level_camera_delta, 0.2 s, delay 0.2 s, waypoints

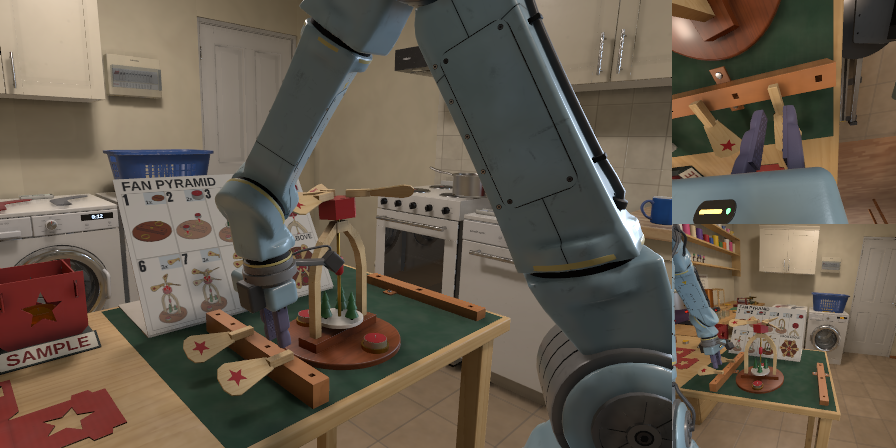R -72 267 563, 13 99 11, 65 0 -76, 20. Camera 1208, 0 19 98, 100 -1 0

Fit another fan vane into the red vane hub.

R500504500500501500500
